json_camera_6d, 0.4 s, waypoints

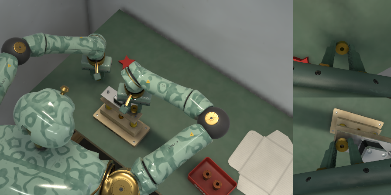R -43 37 1574, -4 50 86, -98 -17 5, 25. L -195 -85 1807, -4 49 87, -99 -13 3, 26. Base. Camera 1578, 4 -50 -86
{"right": {"position": [-0.043, 0.037, 1.574], "rotation": [-0.173, 0.849, -0.499, -0.984, -0.170, 0.053], "gripper": 0.025}, "left": {"position": [-0.195, -0.085, 1.807], "rotation": [-0.123, 0.861, -0.493, -0.992, -0.126, 0.027], "gripper": 0.026}, "base": [0.000, 0.000, 0.000]}

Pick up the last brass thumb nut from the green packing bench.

{"right": {"position": [-0.043, 0.037, 1.577], "rotation": [-0.906, 0.349, -0.238, -0.421, -0.795, 0.436], "gripper": 0.000}, "left": {"position": [-0.241, -0.118, 1.708], "rotation": [0.072, 0.866, -0.495, -0.997, 0.043, -0.069], "gripper": 0.000}, "base": [0.000, 0.000, 0.001]}
